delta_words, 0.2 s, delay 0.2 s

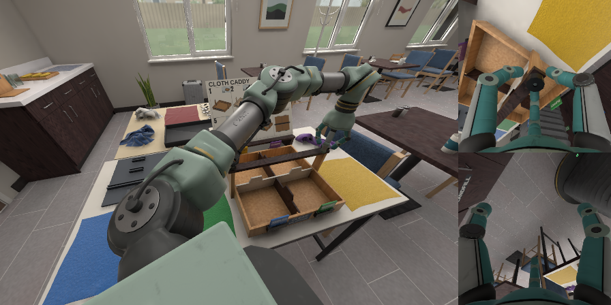R 478 307 -266, 0 100 0, -53 0 85, 142, tips 0 -82 147, 71 41 147, -71 41 147. L 376 370 479, 0 100 0, 99 0 -15, 43, tips 0 30 147, 25 -15 147, -26 -15 147. Base. Head 58 40. Camera 548, 0 64 76, 100 0 0

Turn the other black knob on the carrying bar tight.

R right 0 tipaway 0 L up 1 near 3 ccw 15 open 1t500499500i500500500m500500500 B500500500
